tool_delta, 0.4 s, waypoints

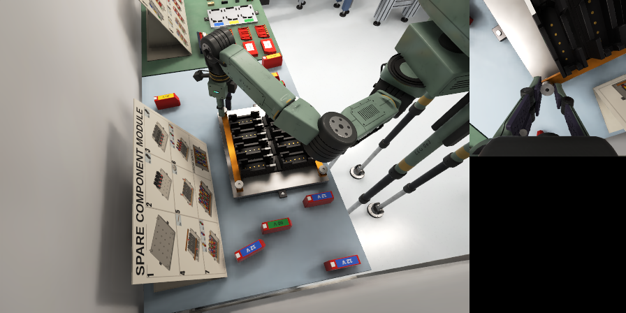R -51 668 563, 0 100 -1, -30 -1 -95, 23. Base. Camera 1596, -1 87 49, 100 2 0

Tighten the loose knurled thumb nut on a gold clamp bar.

R501499500500500610497
